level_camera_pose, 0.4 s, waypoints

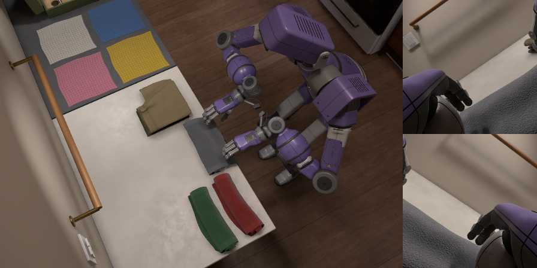R 55 1559 822, -40 89 -23, -80 -46 -38, 71, tips 15 4 124, 21 90 125, 4 90 125, -13 90 122. L 124 1559 678, -43 89 -17, 80 46 38, 70, tips 15 -4 124, 21 -89 125, 4 -89 125, -12 -90 121. Base. Camera 2415, 0 90 44, 100 0 0
R514890456460589477420454462071t500500500i500500500m500500500r500500500 L531890419457589483580546538070t500500500i500500500m500500500r500500500 B500500500

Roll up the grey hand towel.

R506883453474595483416469456071t500499500 L525882415471595488584531544070r500501500
